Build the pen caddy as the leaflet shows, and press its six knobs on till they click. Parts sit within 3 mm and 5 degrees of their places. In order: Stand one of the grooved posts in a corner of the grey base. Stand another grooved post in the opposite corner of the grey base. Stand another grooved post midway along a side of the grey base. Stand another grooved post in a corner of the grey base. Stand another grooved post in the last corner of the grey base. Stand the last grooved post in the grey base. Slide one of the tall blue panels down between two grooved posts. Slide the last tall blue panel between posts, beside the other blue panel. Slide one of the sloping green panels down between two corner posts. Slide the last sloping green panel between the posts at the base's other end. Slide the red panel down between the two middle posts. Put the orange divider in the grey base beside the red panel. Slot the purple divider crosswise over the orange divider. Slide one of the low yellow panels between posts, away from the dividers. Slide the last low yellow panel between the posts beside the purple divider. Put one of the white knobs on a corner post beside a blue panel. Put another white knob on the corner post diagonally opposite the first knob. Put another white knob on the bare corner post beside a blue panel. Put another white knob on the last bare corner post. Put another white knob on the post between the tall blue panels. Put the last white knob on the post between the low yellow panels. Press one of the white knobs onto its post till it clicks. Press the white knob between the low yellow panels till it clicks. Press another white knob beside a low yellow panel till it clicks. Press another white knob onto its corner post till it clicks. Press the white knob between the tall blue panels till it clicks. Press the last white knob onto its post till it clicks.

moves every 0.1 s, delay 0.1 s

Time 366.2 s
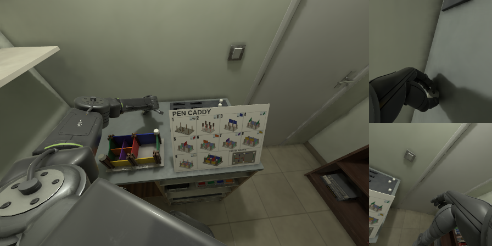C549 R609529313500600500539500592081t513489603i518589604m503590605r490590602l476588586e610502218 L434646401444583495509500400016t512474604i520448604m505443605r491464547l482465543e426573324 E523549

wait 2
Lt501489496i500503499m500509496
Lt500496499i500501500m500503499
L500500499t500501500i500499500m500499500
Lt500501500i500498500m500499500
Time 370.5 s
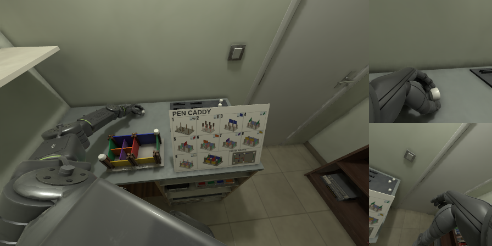C549 R609529314500600500539500592081t513489603i518589604m503590605r490590602l476588586e610502219 L430647403569571515522500402026t513481605i520443606m505441605r492467555l482467550e407585306 E523549

Lt500495500i500506500m500505500
Lt500500499i500501500m500506500
Lm500506500
L501498499t500495499i499505499m500501499
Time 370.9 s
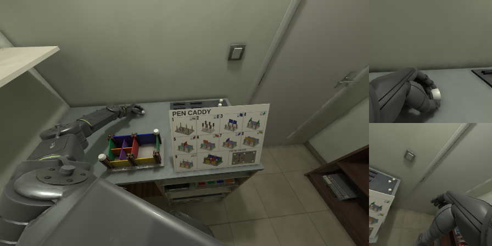C549 R609529314500600500539500592081t513489603i518589604m503590605r490590602l476588586e610502219 L430647403569571516523500403021t512479605i521446606m505446606r492467555l482467550e406585305 E523549

L501497499t501488498i499508498m500502498r500499499l500500499
L501496499500500503500t501483496i499509497m499504497r500500497l500500498
L502495499499500507500t502486497i499508498
L502494499497500514500r500500498l501500498
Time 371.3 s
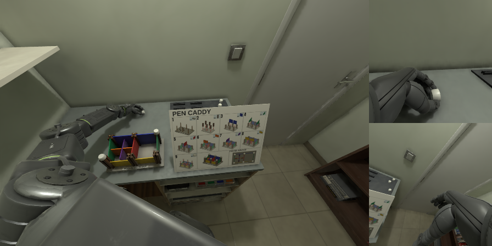C549 R609529314500600500539500592081t513489603i518589604m503590605r490590602l476588586e610502218 L431646403568571516523500403019t512479604i521447606m506447605r492466554l482467549e406585305 E523549

L503492499496500518500i498508498r500500498l501499498e494472509
L503491499495500521500t503488497r500500498
L503492499495500522500t503487497i498510497r500500498l500500498
L502493499495500522500t503485496m500505498r500500498l500500498
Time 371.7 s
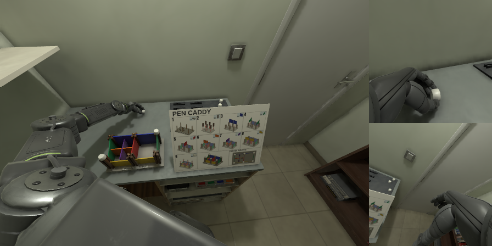C549 R609529314500600500539500592081t513489603i518589604m503590605r490590602l476588586e610502218 L431645403555583513523500403018t512478604i521447606m505448605r492466551l483467547e404576307 E523549

L502495499495500523500t503484496i498511496m500506498r500500498
L502496499495500523500t503485496m500505498r500499498l500500498
L503497500495500523500t503487497i498510497m500504499r500499498l500499498
L502497500495499523500t502488497i498509497m500503499
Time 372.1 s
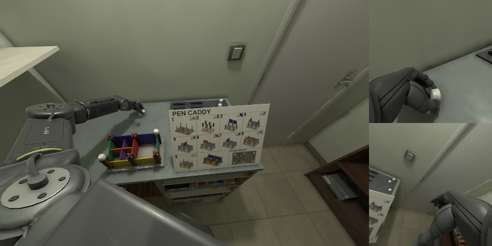C549 R609529314500600500539500592081t513489603i518589604m503590605r490590602l476588586e610502218 L431644402533594507522500403018t512478604i521447606m505448605r492466549l482467545e405569311 E523549

L503498500495499523500t502487497r500499499
L504498500495500523500t502488497l500499499
L504499500495500523500
L505499500495500523500
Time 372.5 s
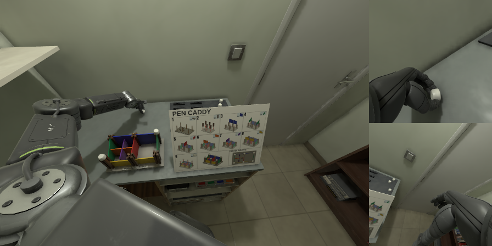C549 R609529314500600500539500592081t513489603i518589604m503590605r490590602l476588586e610502218 L431644403507600502523500403018t512478604i520447606m505448605r492465548l482466543e409568315 E523549

L504499500495500523500r499499499
L503499500495500523500t503486497
L504499500495500523500t503487497
L504501499494500523500e530503515
